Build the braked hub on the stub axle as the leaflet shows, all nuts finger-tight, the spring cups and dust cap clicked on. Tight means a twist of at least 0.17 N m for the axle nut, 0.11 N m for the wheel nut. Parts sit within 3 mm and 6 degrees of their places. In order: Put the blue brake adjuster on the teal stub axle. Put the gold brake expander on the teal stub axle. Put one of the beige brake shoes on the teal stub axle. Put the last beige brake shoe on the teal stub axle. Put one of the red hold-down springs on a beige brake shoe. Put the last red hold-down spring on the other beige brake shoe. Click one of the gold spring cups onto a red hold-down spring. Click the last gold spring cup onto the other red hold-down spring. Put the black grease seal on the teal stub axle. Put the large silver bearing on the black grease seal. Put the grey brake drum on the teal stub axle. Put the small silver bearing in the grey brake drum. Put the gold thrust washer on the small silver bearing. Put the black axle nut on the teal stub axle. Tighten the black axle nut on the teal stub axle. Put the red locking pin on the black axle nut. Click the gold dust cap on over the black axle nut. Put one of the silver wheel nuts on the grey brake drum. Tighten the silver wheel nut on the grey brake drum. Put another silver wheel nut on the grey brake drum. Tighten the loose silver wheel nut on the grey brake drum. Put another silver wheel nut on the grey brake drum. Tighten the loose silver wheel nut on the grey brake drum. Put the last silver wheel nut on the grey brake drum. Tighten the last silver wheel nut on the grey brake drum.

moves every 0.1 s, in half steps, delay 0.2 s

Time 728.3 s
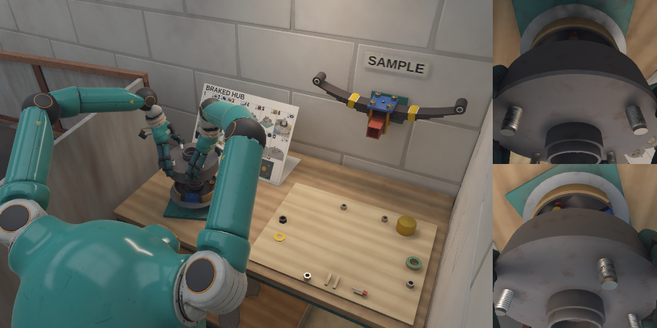C537 R464705518481597515447503415126t500423644i512564649m488579644e500627442 L440703528528596496519498598126t500579643i512433649m488419643e366628485

R475516507 L526518487
R477514506 L524514486
R477508506 L524508486
R477500506 L526500487
R477494506 L526496487
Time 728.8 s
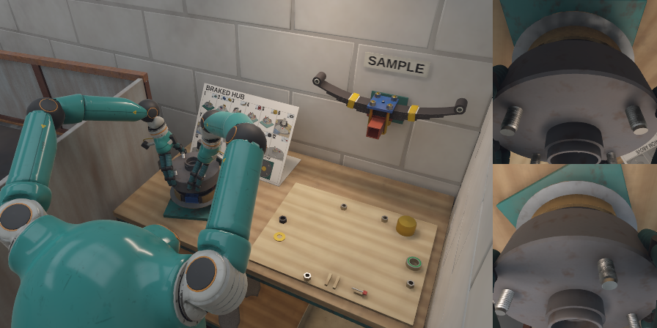C537 R464715518481597515447503415126t500424644i512564649m488579644e500632444 L440714528528596496520498598126t500579643i512433649m488419643e367633487

R477486506
hold
hold
R477482506507502502500 L526482487
R477488506 L527490489505504496500
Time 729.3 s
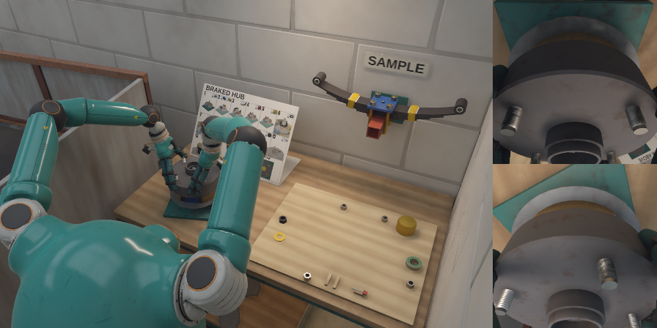C537 R464719518481597515447503415126t500424644i512564649m488579644e500633444 L440718528528596496519498598126t500579643i512433649m488419643e367635488

R478494508 L527496489
R476496509 L526496487
R475496507 L526498487
R475498507 L526500487
R476498509 L526500487
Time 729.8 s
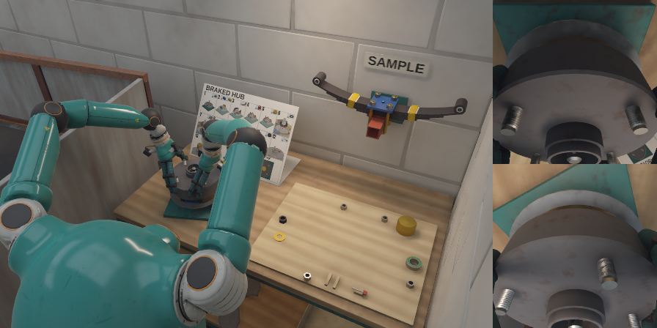C537 R464723518482597516447503416126t500424644i512564649m488579644e500635445 L441721528528596497520497598126t500579643i512433649m488419643e368636488

R476498509 L528498487
R478496508 L528498487
R476496509 L527498486
R476496509 L526496487
R476500509 L526500487
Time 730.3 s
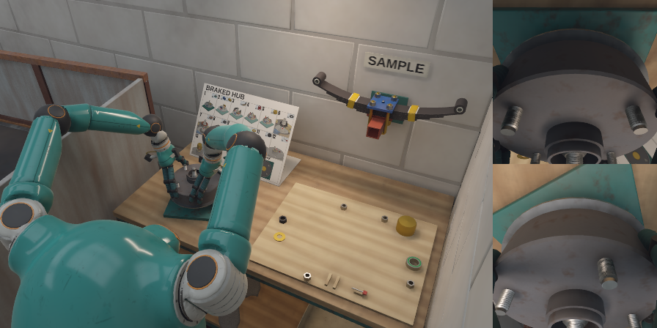C537 R464728518482597516447503415126t500424644i512564649m488579644e500638446 L441726528528596497520497598126t500579643i512433649m488419643e368639489

hold
L526500487
hold
hold
R481500505t500519506i500489503m500482507 L520500489t500481507i500512503m500517507
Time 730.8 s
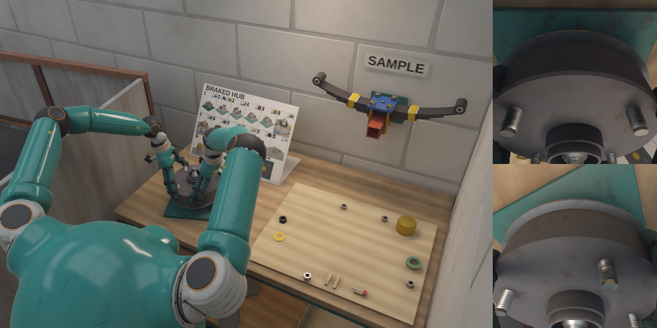C537 R464729518481597517447504415126t500424644i512564649m488579644e500639446 L441727528529596498520497598126t500579643i512433649m488419643e369640489

R487500503t500501500i500500501m500500501 L514500491t500500501i500500501m500500501
R496500501t500499500i500501500m500501499 L506500495t500501500i500498500m500499499
R503500497t500498500i500502500m500501499 L497500500t500501500i500497500m500498498
R513498494t500498499i500503499m500502498 L488498504t500500499i500497499m500497498
R518496493t500494496i500512495m500507495 L481496505t500505496i500489494m500492494
R513492497t500492494i500515492 L487494506i500487492
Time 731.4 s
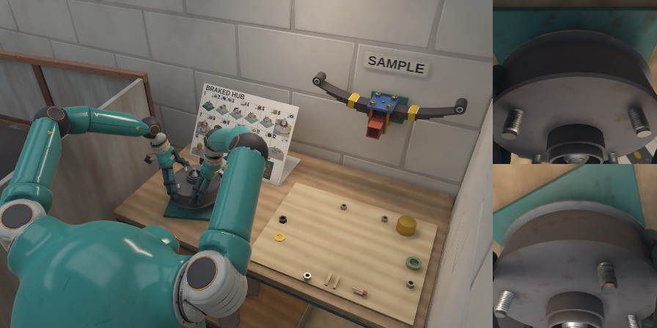C537 R464729518480596517447504416126t500420643i512567649m488582642e502639446 L440727528530595497520496598126t500584641i512431649m488417642e367640489

Rt500494496i500514493m500503498 Lt500504498i500488493m500497498
R502498499i500509495m500498501 Lt500501500i500492496m500502502
Ri500505497 L500496500t500499501i500496498m500504503
Rt500501500m500498501 Lt500498501i500498499
R503496500 L498494501i500499499
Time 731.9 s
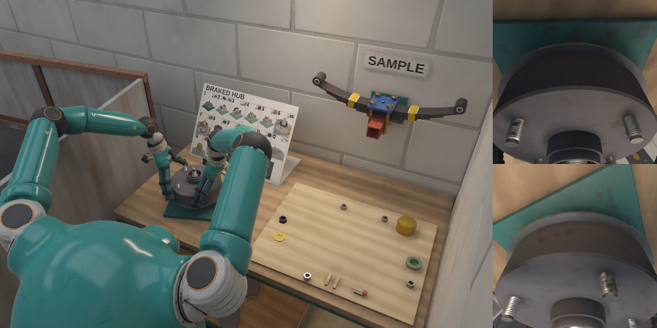C537 R467729517480596518447505416126t500413638i512583642m488587638e504637445 L438727529530595498521496598126t500588638i512417641m488411637e366640489

R515498493 L491482502503498500500t500499500
R531498485499504498500 L484466503504496502500e487466487
R553496473496506498500 L471440503508492504500
R571496463496508498500 L460420504512490506500
R583498456495510497500 L453410505512488506500
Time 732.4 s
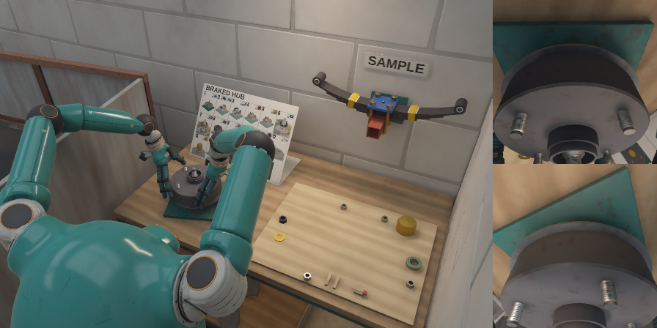C537 R470729515481597518446505416126t500414638i512585640m488586639e506636444 L436724529529596500520494598126t500586639i512415640m488414639e364637488

R589498454493510498500e547470469 L451406506512488506500
R587496455493510498500e548476467 L449406507513488507500
R587498455495510497500e559490462 L451408506513488507500
R590496455493512495500e568500457 L451404506512488506500
R590500453492512496500e566506457 L451408506512488506500
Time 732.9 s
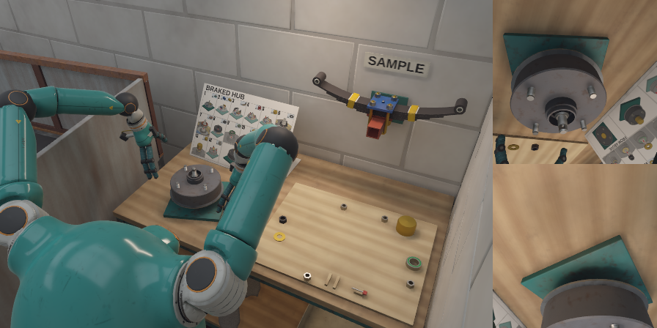C537 R492729504484598514439502421126t500414638i512585640m488586639e519629436 L423700531524596514510483598126t500586638i512415640m488414639e353621479

R589500454495510497500e563506454 L449408507512488506500
R587496458495510497500e556504452 L451404506514488504500
R586502456495510497500e549506458 L451410506514488504500
R578502460495510497500e547512457 L451406509514488504500e466490471
R553512473e533518474 L449406507515486503500
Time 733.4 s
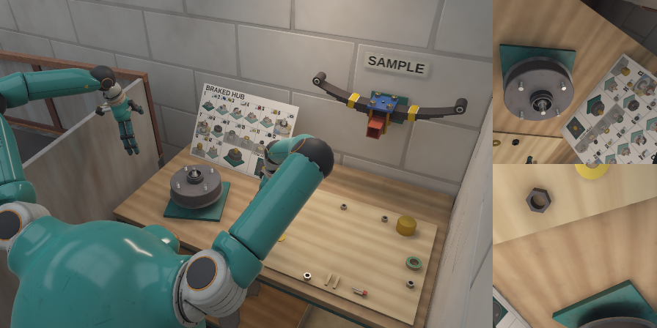C537 R516728491489599510431500428126t500414638i512585640m488586639e537630423 L410675533518594529499471596126t500586638i512415640m488414639e343611468

R526522487497502497500e512516493 L451408506515488503500
R509518495 L452410508514488504500
L455416508513488503500e482502487
L465438505511492501500e484506493
L475458504507494502500
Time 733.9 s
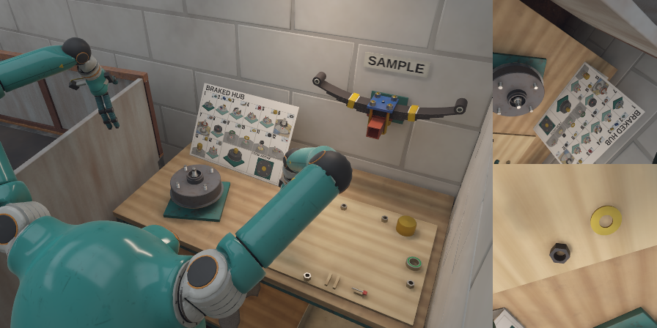C537 R529731485492599508427499431126t500414638i512585640m488586639e544633417 L396649536511590543490458590126t500586638i512415640m488414639e335608460

R500494503 L488474502
L497492500
hold
hold
L500500500502500499500 B501500499
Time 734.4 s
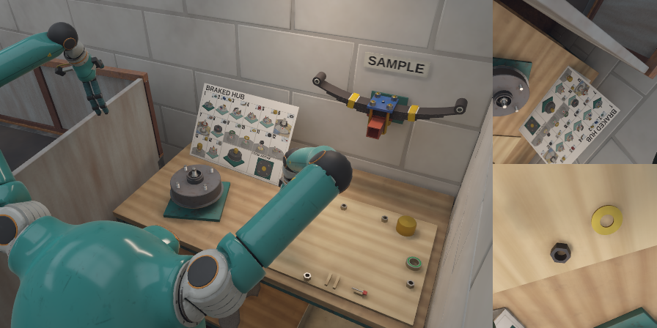C537 R529731485492599508427499431126t500414638i512585640m488586639e544633417 L390639537508587548486453587126t500586638i512415640m488414639e333608458

L502500499 B507500493
B519500481
B534500466
B546500454
B554500446
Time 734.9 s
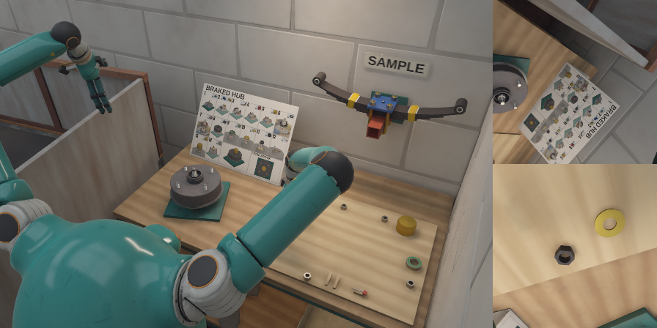C537 R532731485492599509426500433126t500414638i512585640m488586639e546633417 L395638539510587549488452587126t500586638i512415640m488414639e336608464

B559500441
B561499440
B559499441
B553499447
B543500457
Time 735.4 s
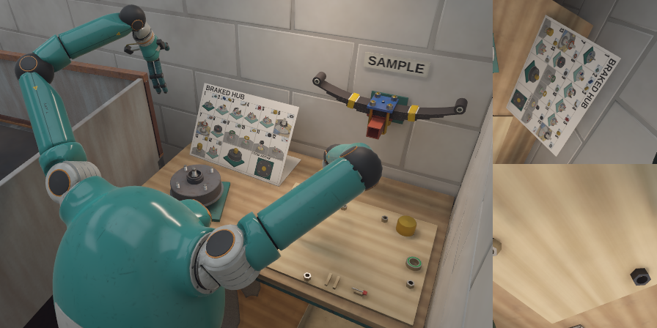C537 R562731489494599510414500449126t500414638i512585640m488586639e562633419 L439639571519587546506453588126t500586638i512415640m488414639e366608507

B532500467
B518500481
hold
hold
hold
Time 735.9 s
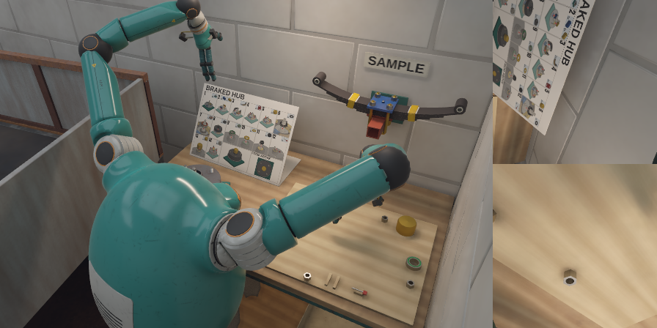C537 R585732488495599510407499463126t500414638i512585640m488586639e574633419 L476639587525587542519453586126t500586638i512415640m488414639e393608535

hold
hold
hold
hold
hold
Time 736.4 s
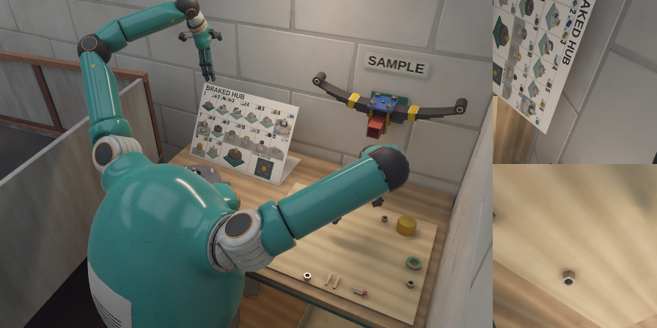C537 R584732487495599510407499463126t500414638i512585640m488586639e574633419 L475639586526587542519453586126t500586638i512415640m488414639e393608534

hold
hold
Rt500500501
Rt500502502i500498501m500497502
Rt500506505i500494504m500493505
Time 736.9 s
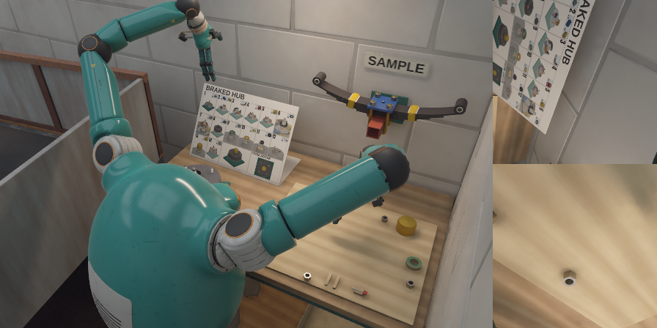C537 R584731487495599510407499463126t500414638i512585640m488586639e574633419 L475639586526587542519453586126t500586638i512415640m488414639e393608534

Rt500510506i500491506m500490506
Rt500509505i500491505m500491505
hold
Rm500497502
Ri500499501
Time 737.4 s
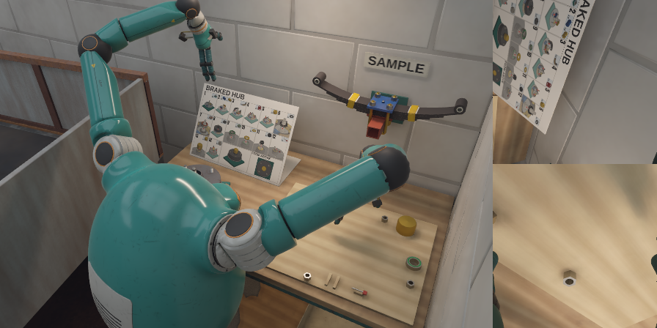C537 R584731487495599510407499463126t500422644i512577645m488577645e574633419 L475639586526587542519453586126t500586638i512415640m488414639e393608534

hold
R504500498500504500500t500507500i500491500m500492500
R511500488499514502500t500512500i500487500m500488500
R521498475496528502500t500512500i500488500m500489500
R532500460494548503500t500510500i500489500m500489500e509504468
R540500449494560503500t500507500i500488500m500489500e513508457
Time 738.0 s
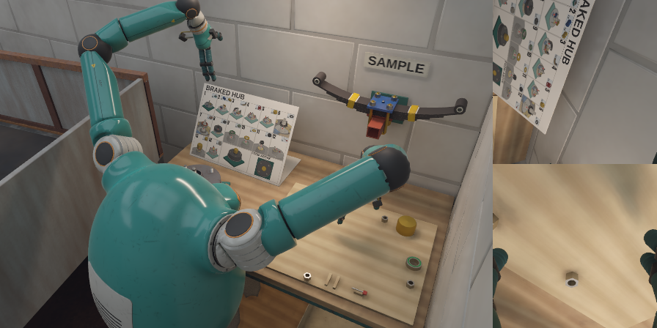C537 R585731486495599510406499467118t500431646i512566647m488567647e574633418 L475639586526587542519453586126t500586638i512415640m488414639e393608534

R549502442494568503500t500506500i500488500m500489500e513510452
R549502442494570503500t500505500i500488500m500489500e511508456
R550500441494572503500t500506500i500488500m500489500e509510455
R547500441494570503500t500507500i500488500m500489500e507506460
R547500441495570502500t500509500i500495500m500489500e507508460
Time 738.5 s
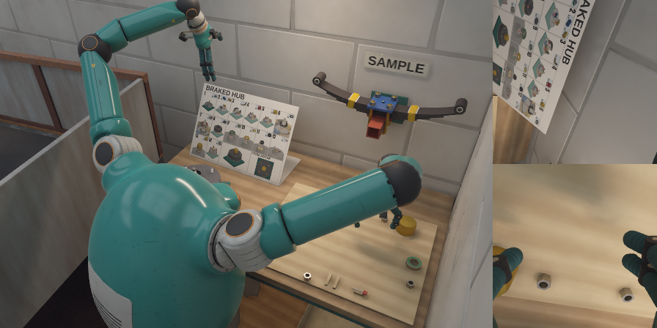C537 R597731473497600507403495522089t500444646i512549647m488551647e577635407 L475639586526587542519453586126t500586638i512415640m488414639e393608534

R548504440493570501500t500509500i500495500m500495500e506510464
R549500442494570499500t500509500i500496500m500495500e504508465
R548498444496570500500t500509500e504510465
R545500445496566500500t500500499i500497500m500496500e502510471
R540502449496558500500t500510498i500490498m500490498e502506480
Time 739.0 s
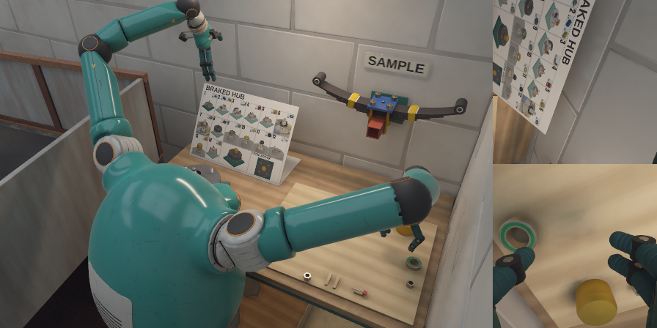C537 R610732456499600503437497578065t500456646i512538647m488538647e578637397 L475639586526587542519453586126t500586638i512415640m488414639e393608534

R530498464498544499500t500501500i500499500m500499500
R517502478498528499500t500511499i500494499m500494499
R508500491498512499500t500500501i500505501m500505501
Rm500504500
L500500500
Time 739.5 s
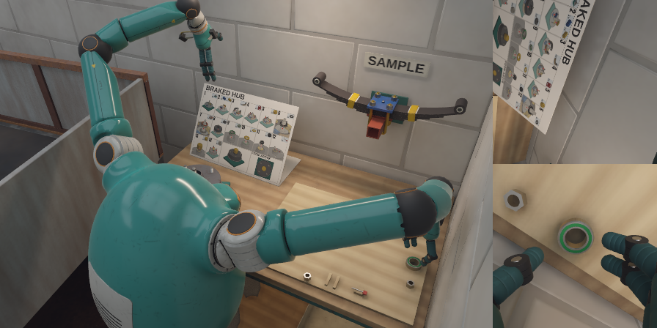C537 R619732445500600500480500598051t500464645i512532646m488532646e579639391 L475639586526587542519453586126t500586638i512415640m488414639e393608535

Rt500498500
R501504503
R501512503
R501522503
R501526503
